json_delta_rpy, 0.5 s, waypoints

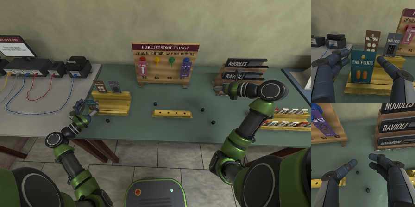R 551 -369 203, 70 -6 -71, -9 -100 0, 26, tips 0 -22 145, 12 21 146, -12 21 146. L 561 352 109, 100 -9 1, -9 -100 0, 64, tips 0 42 145, 12 -40 147, -12 -40 147. Base. Head -3 54. Camera 106 -4 703, 59 -3 -81, -5 -100 0

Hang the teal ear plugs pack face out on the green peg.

{"right": {"thumb": {"thumb_x": 0.0, "thumb_y": 0.5, "thumb_z": -0.2}, "index": {"index_x": 0.0, "index_y": -0.2, "index_z": -0.1}, "middle": {"middle_x": 0.0, "middle_y": -0.2, "middle_z": -0.1}}, "left": {"position": {"x": 1.1, "y": -0.4, "z": -0.3}, "grip": 0.31, "thumb": {"thumb_x": 0.0, "thumb_y": -12.0, "thumb_z": 0.0}, "index": {"index_x": 0.0, "index_y": 12.0, "index_z": 0.0}, "middle": {"middle_x": 0.0, "middle_y": 12.0, "middle_z": 0.0}}, "base": {"forward": 0.1, "left": 0.0, "turn_left": 0.0}}
